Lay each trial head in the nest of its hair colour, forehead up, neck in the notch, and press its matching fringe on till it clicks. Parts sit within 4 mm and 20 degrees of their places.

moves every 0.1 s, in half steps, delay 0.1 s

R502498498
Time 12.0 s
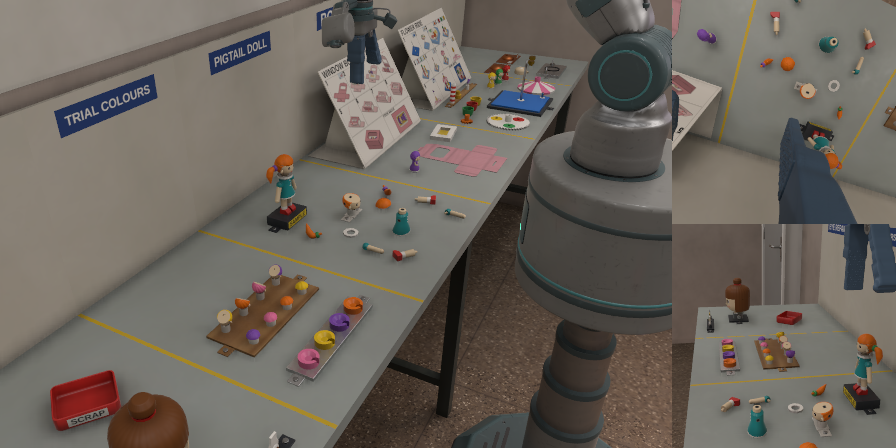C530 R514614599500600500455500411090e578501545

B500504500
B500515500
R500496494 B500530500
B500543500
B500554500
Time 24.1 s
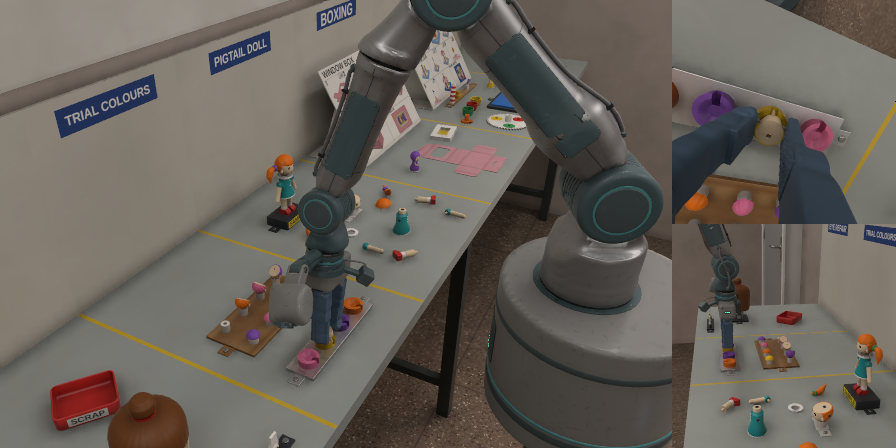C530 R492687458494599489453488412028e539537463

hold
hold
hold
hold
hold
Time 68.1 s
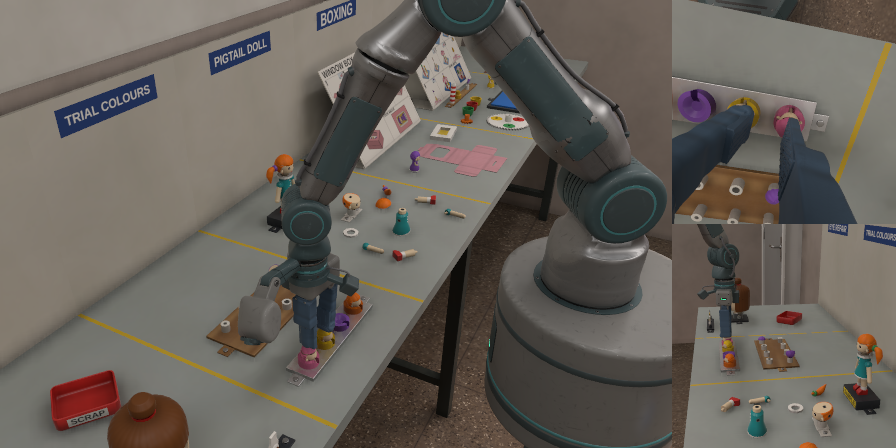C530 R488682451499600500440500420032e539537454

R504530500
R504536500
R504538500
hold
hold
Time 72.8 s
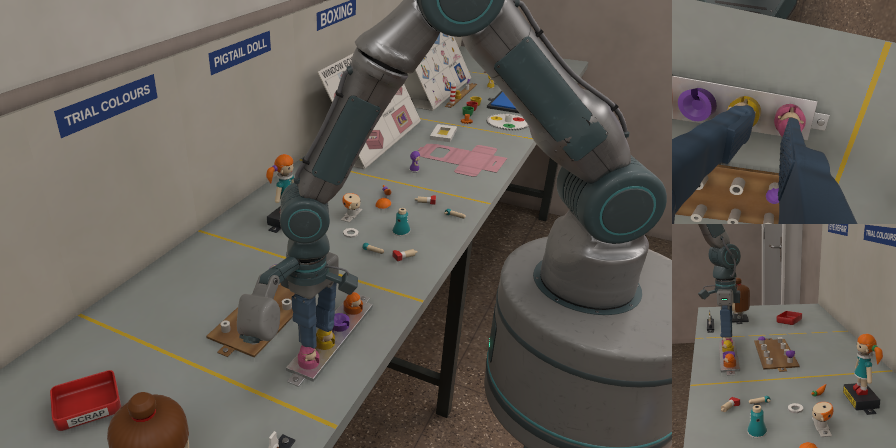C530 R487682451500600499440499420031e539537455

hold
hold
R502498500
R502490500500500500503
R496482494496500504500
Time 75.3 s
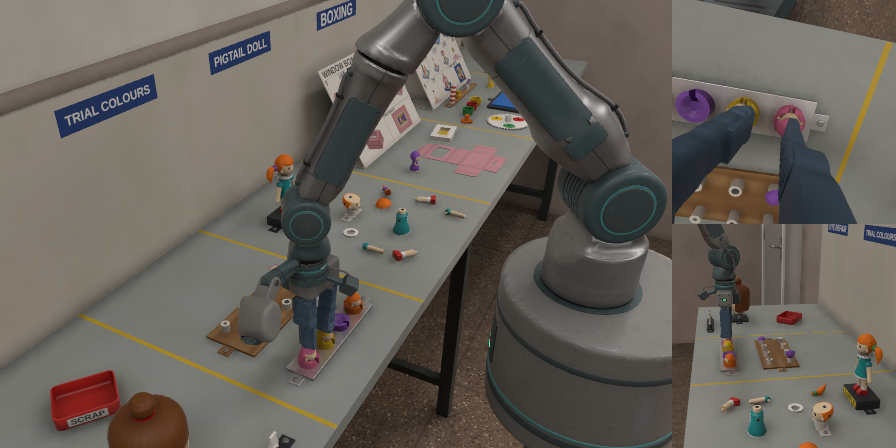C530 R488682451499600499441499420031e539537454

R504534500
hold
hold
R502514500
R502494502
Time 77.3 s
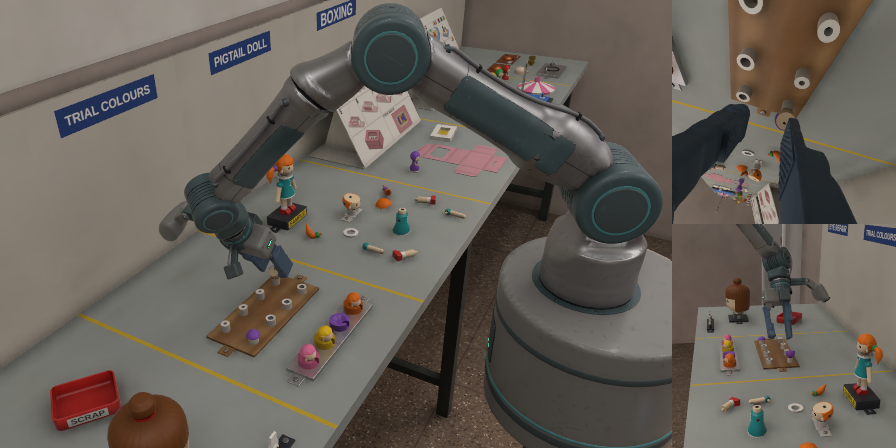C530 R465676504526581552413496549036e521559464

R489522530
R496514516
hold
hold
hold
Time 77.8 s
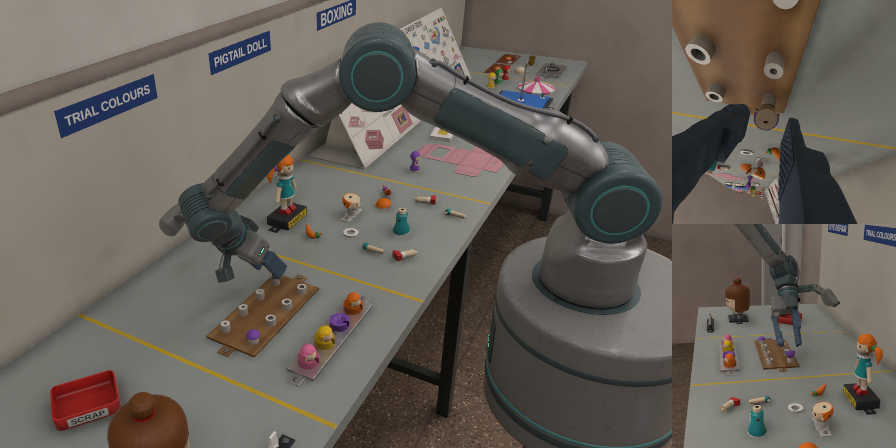C530 R463680509527579556417490554036e517566466

R508510506500498500500
R512520512500496500500
R514524514
R512518512500498500500
R512514508
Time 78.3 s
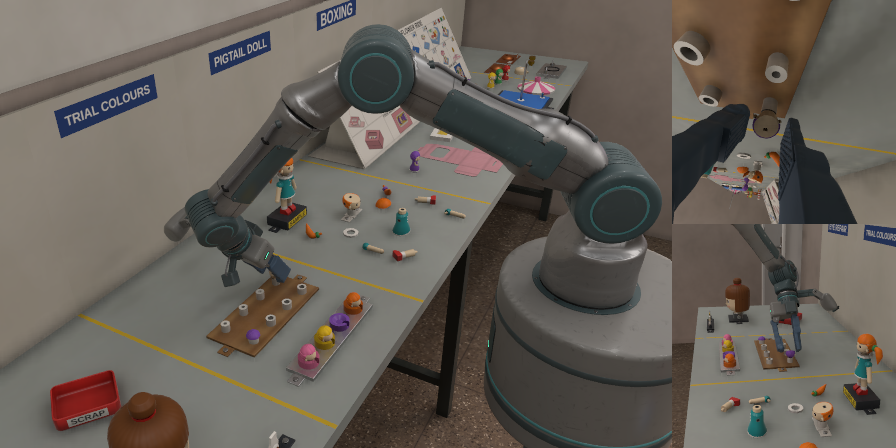C530 R464684511526578556416490553036e516566467

R512508506498500500497
R510502502500500500497
R506498500
R504496498500500500495
R504498498500500500491
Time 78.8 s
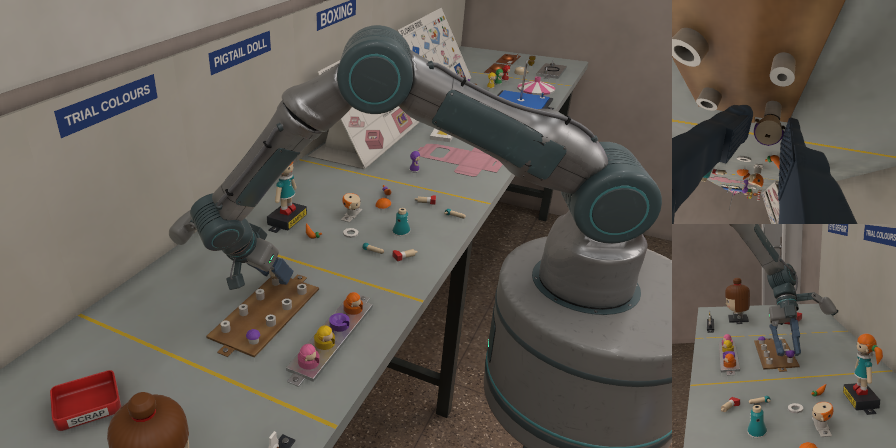C530 R466686512526578556415490552029e516567468

hold
R504498500
hold
R504496500
R504492500
R504486500
R504478500
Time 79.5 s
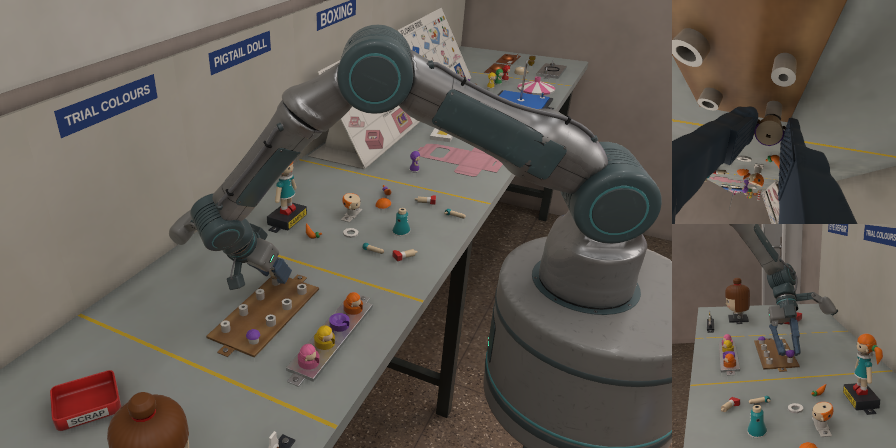C530 R466685512526578556415490552027e516567468

R504472500498498500500
R506464492492492498500
R511460482484482494500
R519466467470466487500
R529476455461450483500
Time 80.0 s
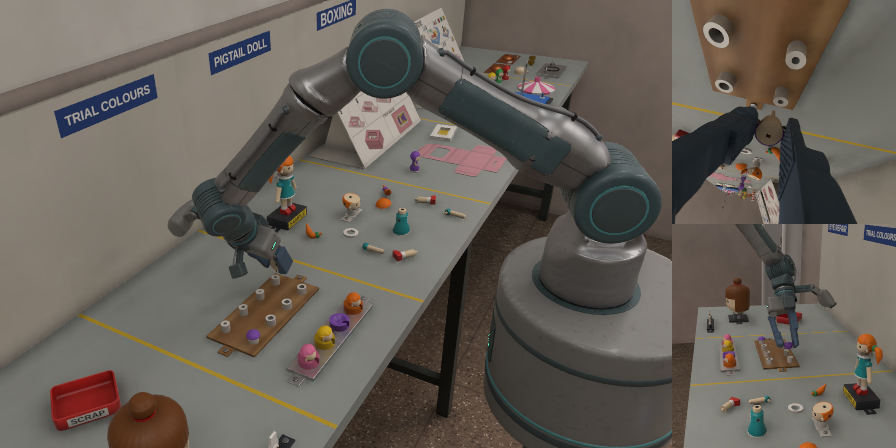C530 R467678510524581554412495547028e520560467

R536484445456440485500
R538492441454436487500
R540496437454434489500
R542500437456430493500
R544502437458428497500
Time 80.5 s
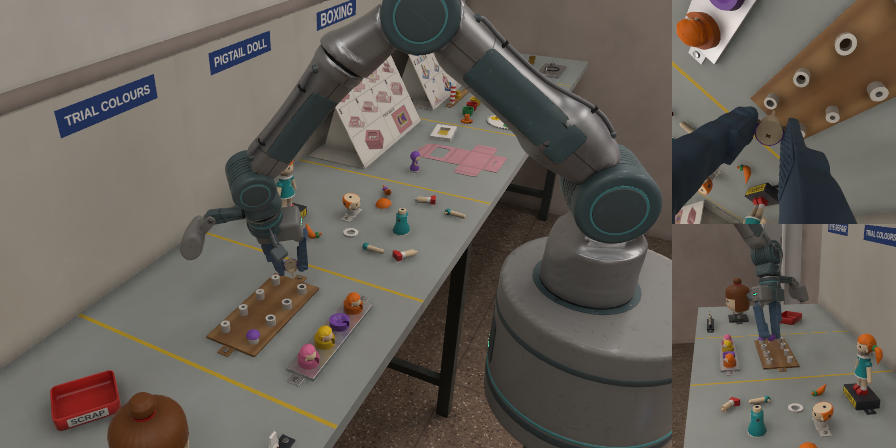C530 R475675496514594532402516494028e531545467

R546504439460428501500
R548506441464428505500
R548506443466430509500
R546506449470434511500
R541508459476444511500
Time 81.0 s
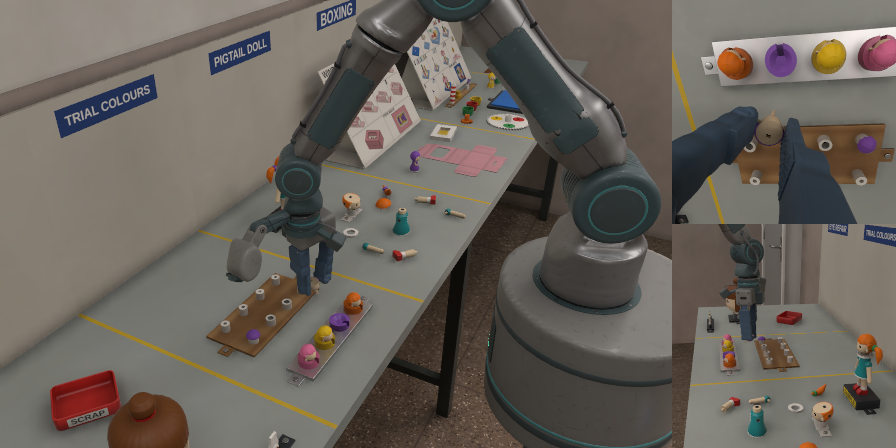C530 R487677481500600504427503432028e542535469

R535508471482460509500
R527508479490476506500
R516504489494488502500
hold
hold
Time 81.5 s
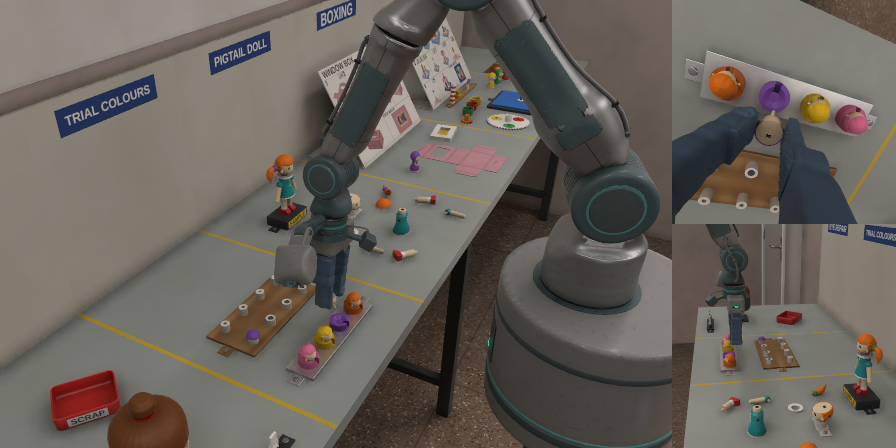C530 R494679473494599489453488413028e545533470

hold
R512504494
R522510489502498502500
R526516485
R520520489
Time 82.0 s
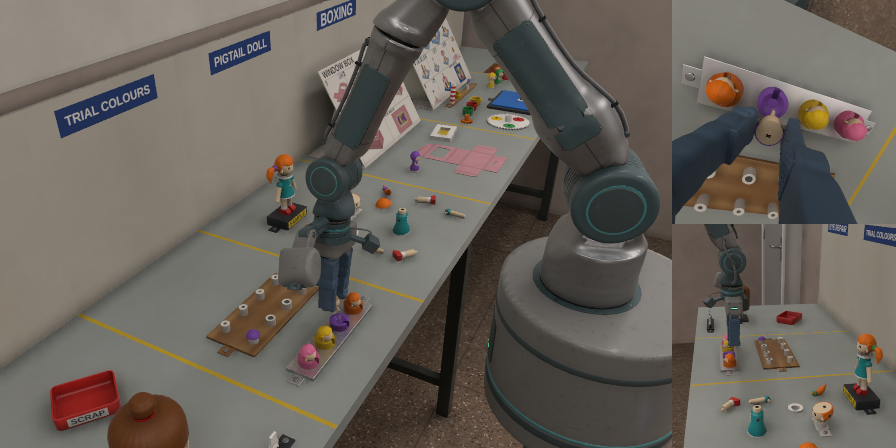C530 R496680472494599489453488412027e545533470

R514524492
R506522498
R504516500
R504512500
R502506500
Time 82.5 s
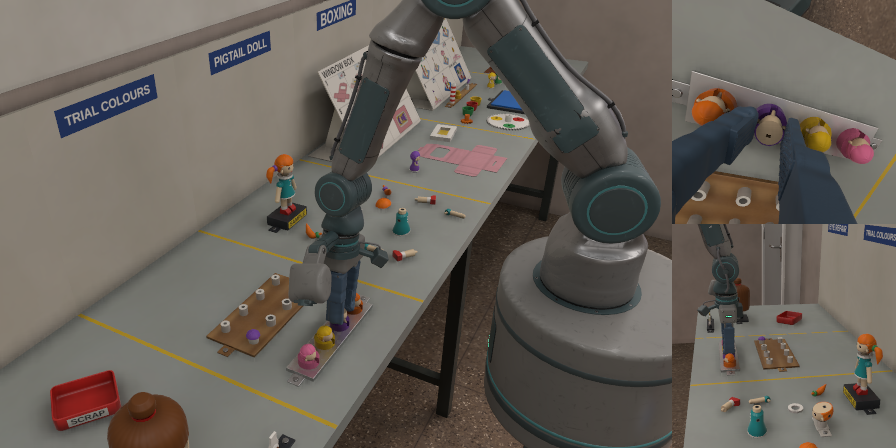C530 R499686470494599489454488412027e542535470

R502504500500498500510
R502502500500498500505
R502500500500500500500
hold
hold
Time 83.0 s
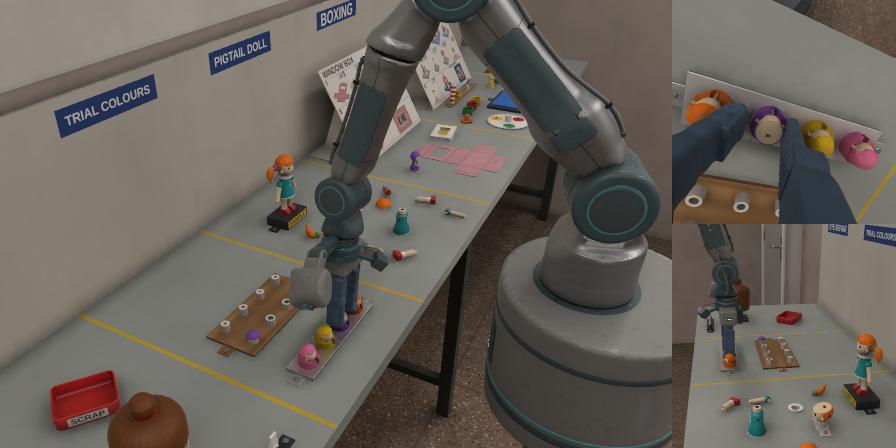C530 R499688470494599489454488412034e541536470

hold
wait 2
R502494498
R502490498
R500480498
R496472498500496500500
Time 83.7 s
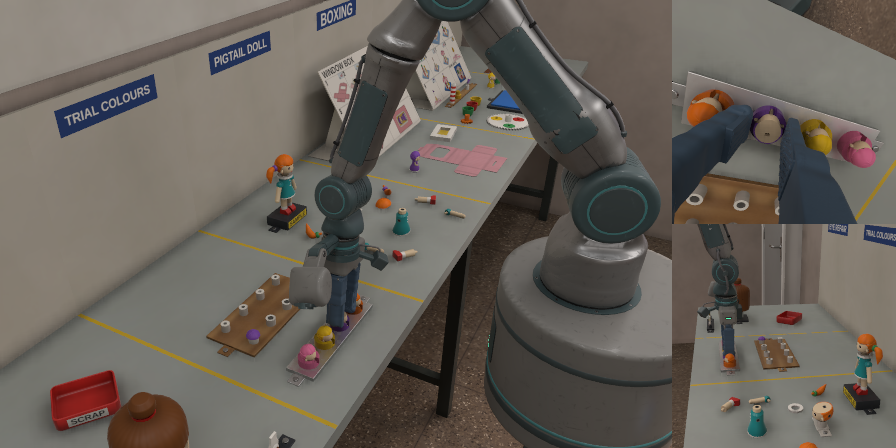C530 R499687470494599489454488412033e541536470

R478464493502480500500
R458466487502458500500
R439472482504436500500
R427480480504422500503
R423486480504416500500
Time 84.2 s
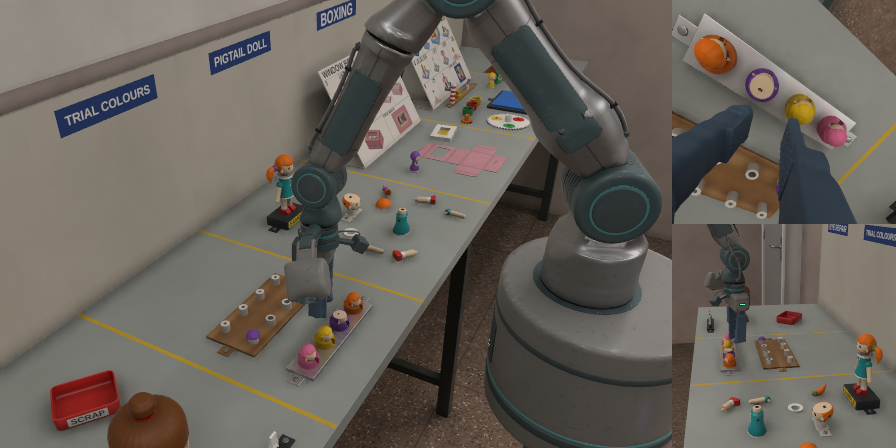C530 R489679467498600490487490401033e543534467

R423490482502414500500
R424498484500414500500
R426506486500420500500
R442516490500444500500
R460520495500470500500
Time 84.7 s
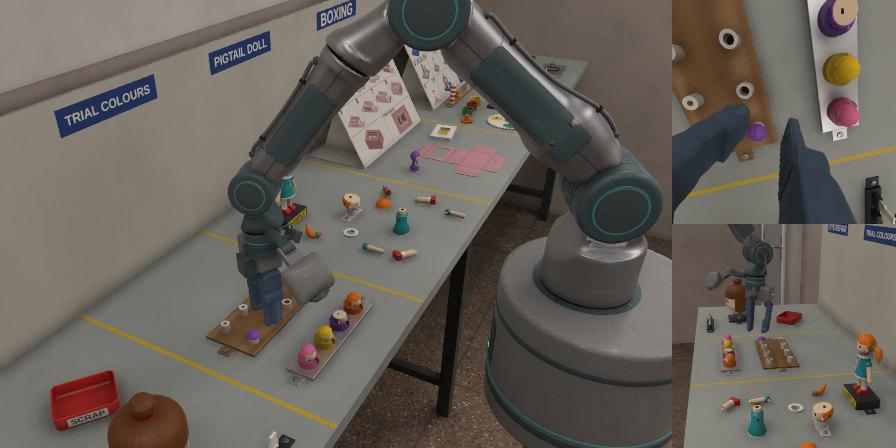C530 R469679463505600493557491418036e532544463

R482514497
R496504498500498502500
R502496500
hold
hold
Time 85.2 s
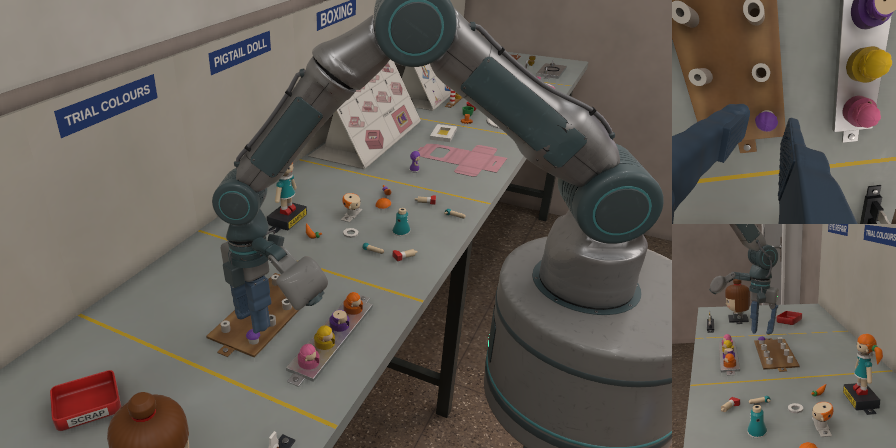C530 R465682462505600493563491423036e528549462

hold
R498512498500500500497
R494524496
R494528496
R500522500
R504516502
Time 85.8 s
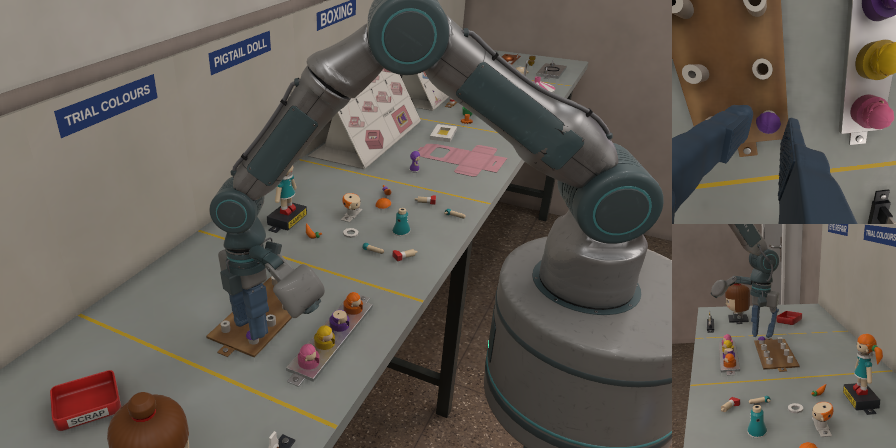C530 R464686461506600493563491423033e525552462

R504510504500500500494
R502504502
R500500502500500500496
hold
R502498500500500502495
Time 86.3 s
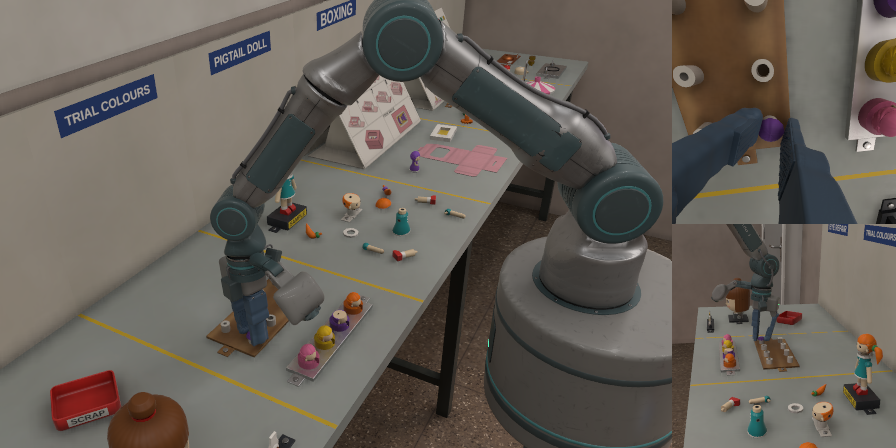C530 R464689462506600493563491423023e524554462

hold
hold
R502492500
R502488500
R502480500
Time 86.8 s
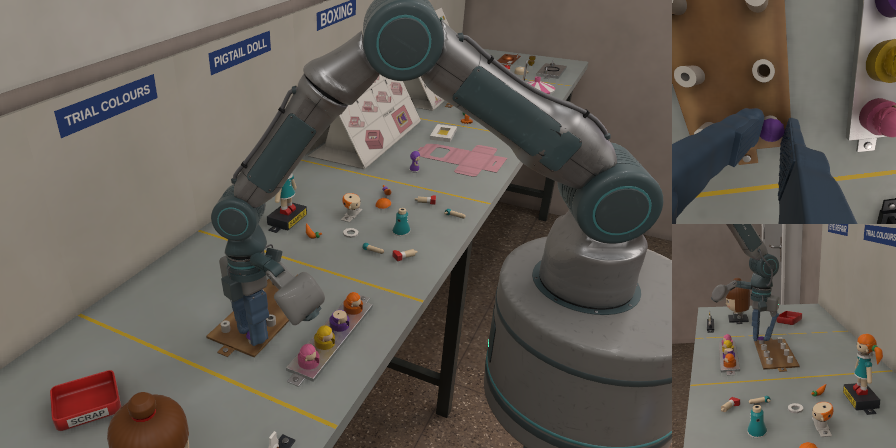C530 R464689462505600493563492423022e524553462

R506474502500504500500
R520464509500522500500
R535458517500544500500
R553462526500566500500
R565472532500578500500
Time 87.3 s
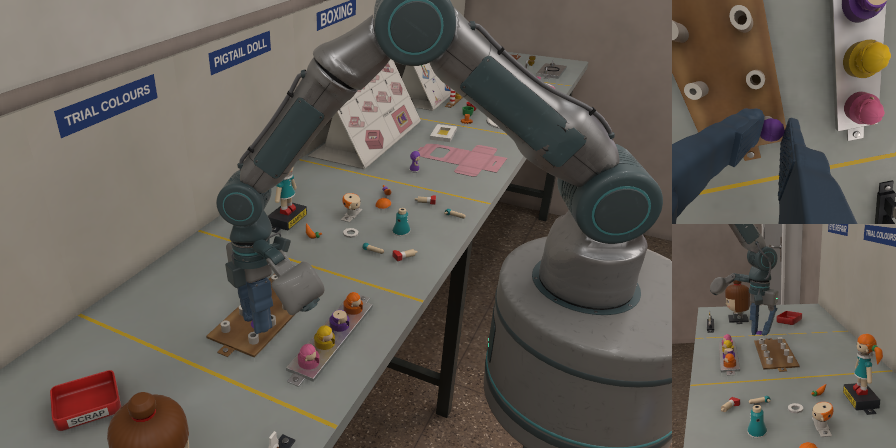C530 R467682463504600493551492414022e529547463

R571480534500582500500
R573486534498582500500
R575492532498582500500
R575496530496580500500
R565498518498564500500
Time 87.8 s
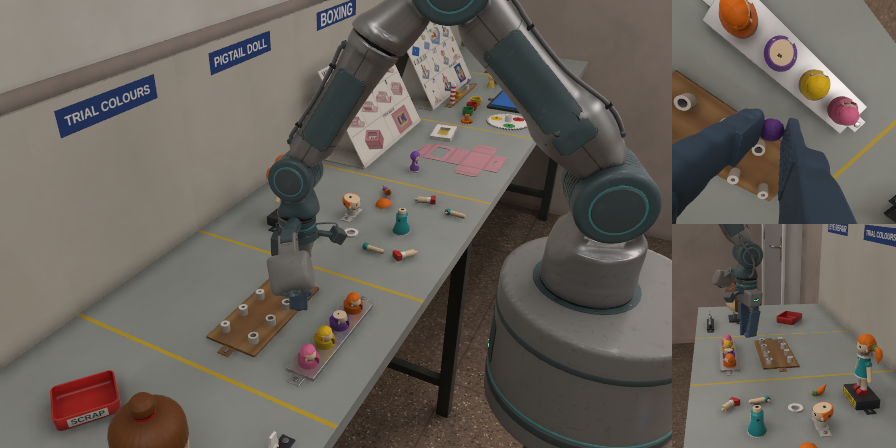C530 R484678472498600491481491402022e541536468

R550500508498542500500
R528502499500520500500
hold
R502498500
hold
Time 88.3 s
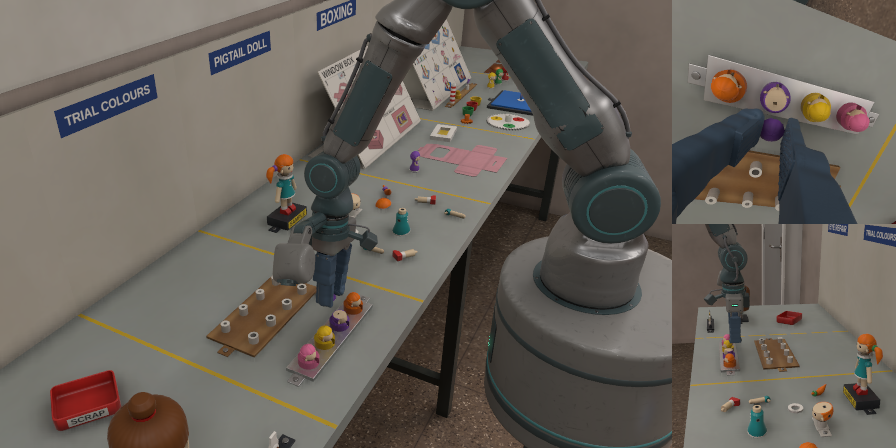C530 R495678474494599491449489415022e546532470

R504498500
R514504492
R524512487498498500500
R526516485
R522518489
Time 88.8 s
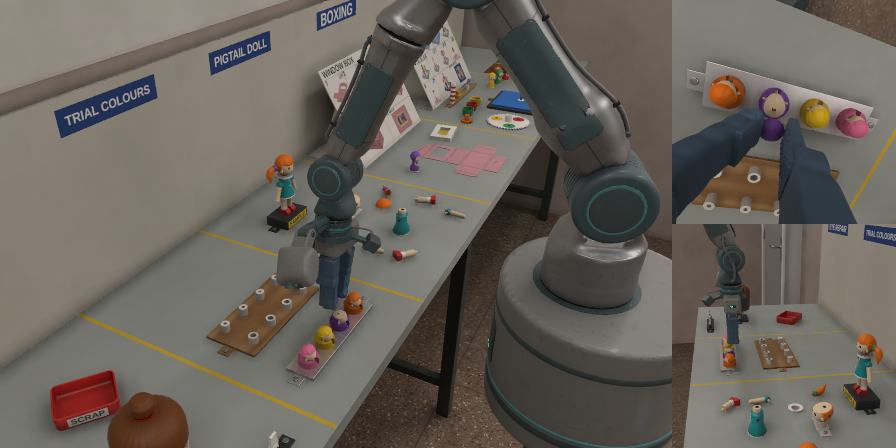C530 R497680473494599491450489414022e546532470

R514518492
R506516498
R502510500
R502506500
R502502500
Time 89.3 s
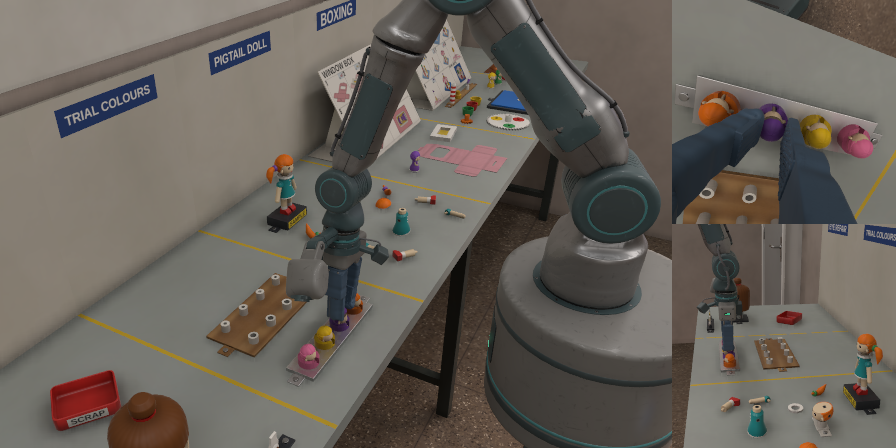C530 R499684471495599490450489414022e544534470

R502502500
hold
hold
hold
R502498500500500500510
hold
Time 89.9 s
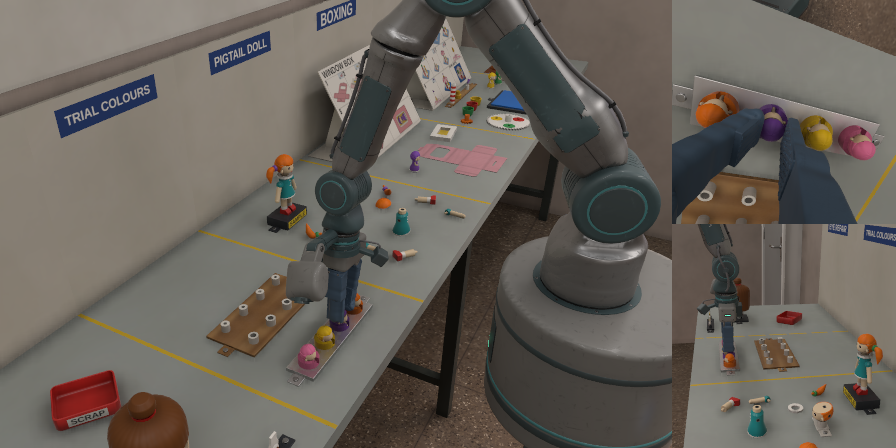C530 R499685471494599490450489414022e543534470

hold
hold
hold
hold
R502496498502500498500
R498492496504500498500
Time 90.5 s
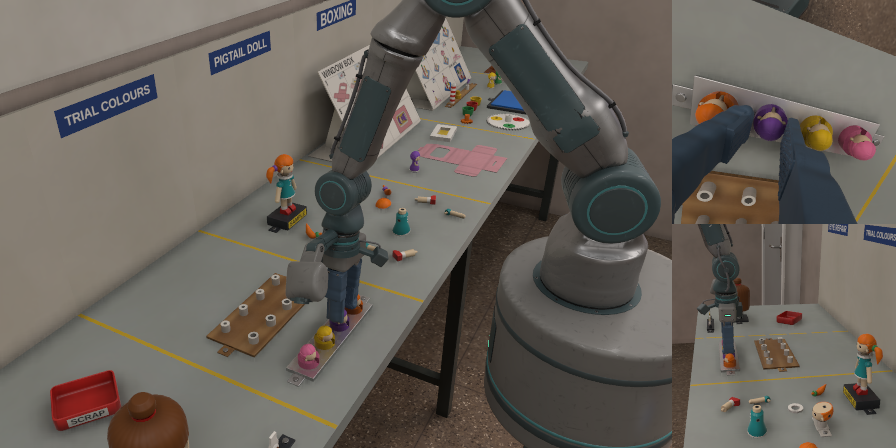C530 R499685471495599490450489414032e543535470

R498486498506500496500
R504478506508500496500
R511478516510500496500
R517486525510500494500
R515496524508500494500
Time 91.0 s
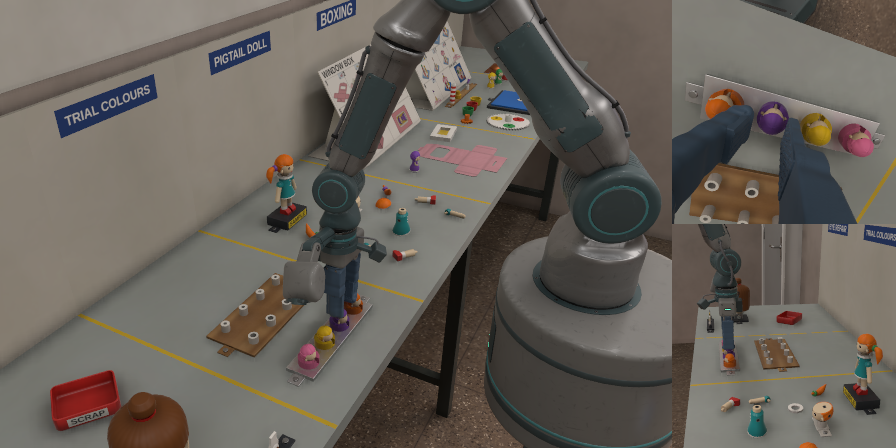C530 R500682472498600496450496414032e545533467

R510502516
R506504506
R504506500
R502508500
R502510500
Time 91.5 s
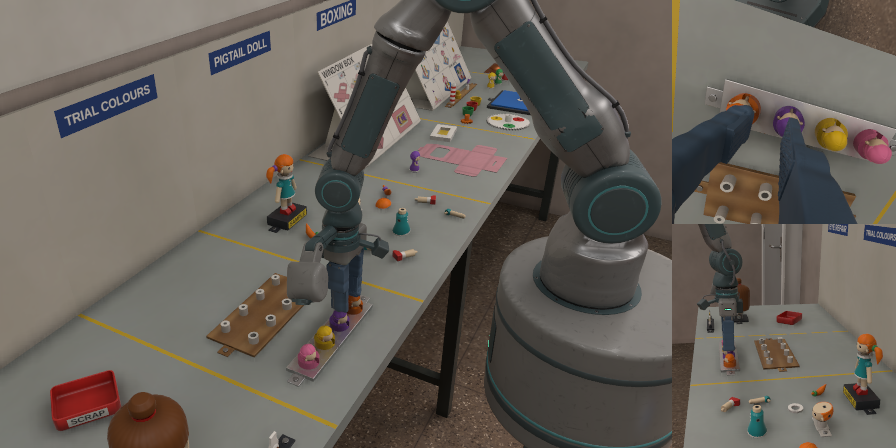C530 R502682475500600500450500414032e545533468

R502516500
R502522500
R502528500
R502532500
R502534500
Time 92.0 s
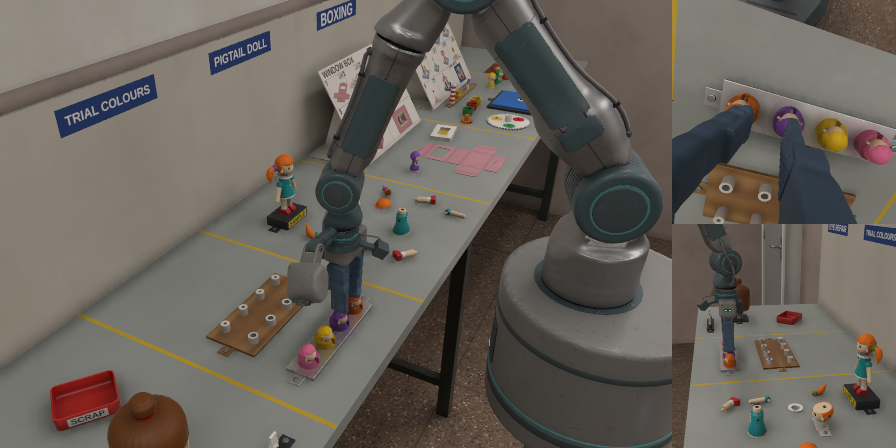C530 R502683475500600500450500414032e544533468

hold
hold
R502514500
R504490500500500498519
R508452496
R516412492502500500540
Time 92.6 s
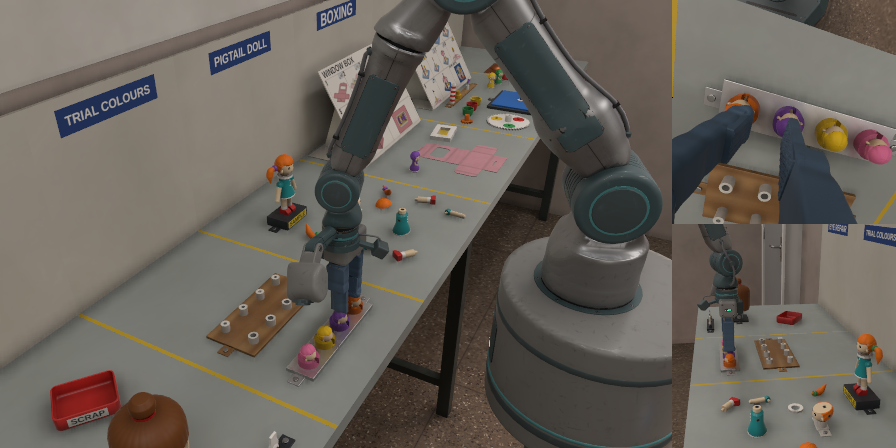C530 R501682475501600499450500414032e545533468

R528388485502500502540
R537388481500500502529
R537400479
R533420481
R520452489
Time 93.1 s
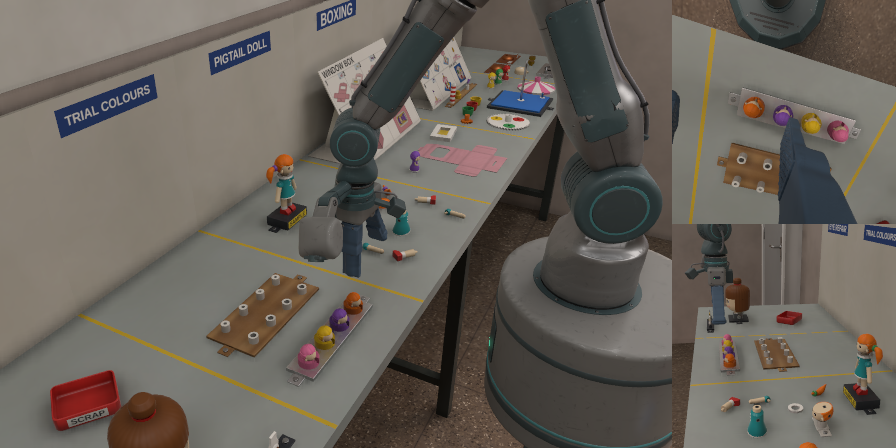C530 R508658472499600500450500414090e568519463

hold
R502498500
hold
hold
hold
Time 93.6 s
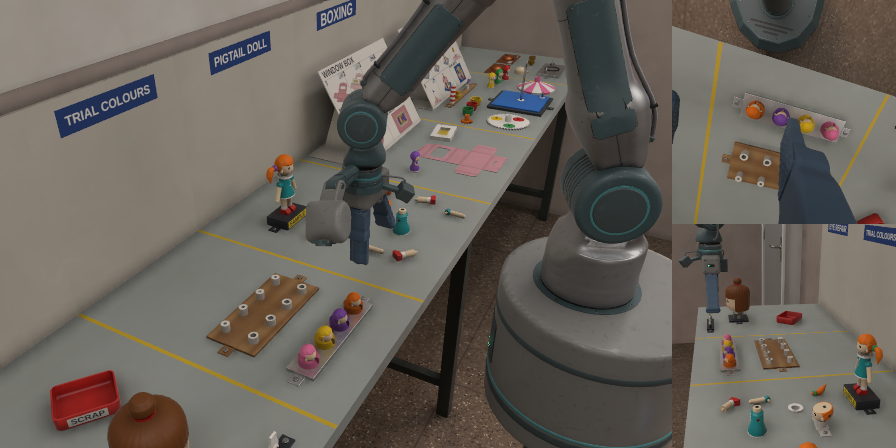C530 R510652470500600500450500414090e574517462

hold
hold
hold
hold
hold
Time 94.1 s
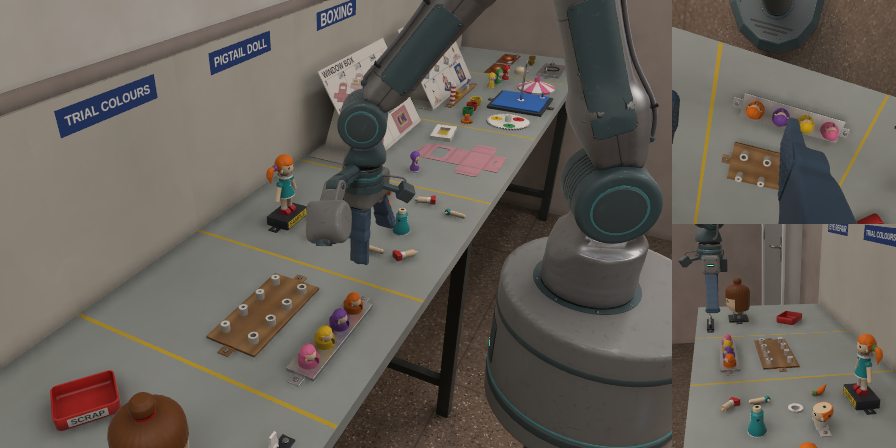C530 R510652470500600500450500414090e574517462

hold
hold
hold
hold
hold
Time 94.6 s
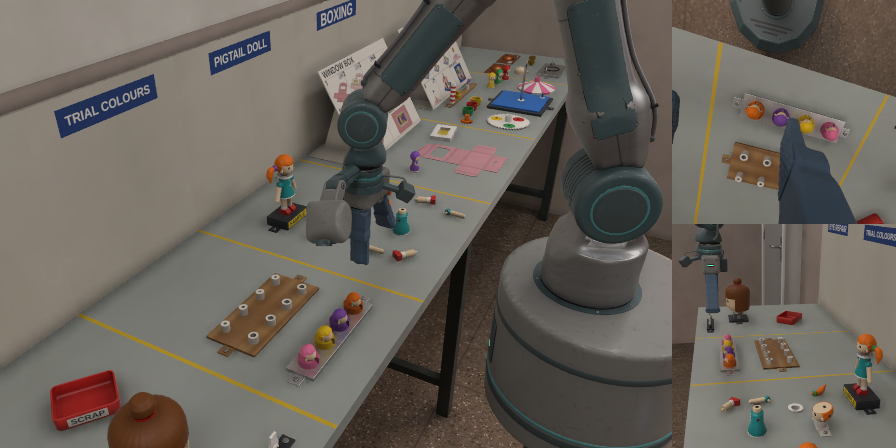C530 R510652470500600500450500414090e574517462

done
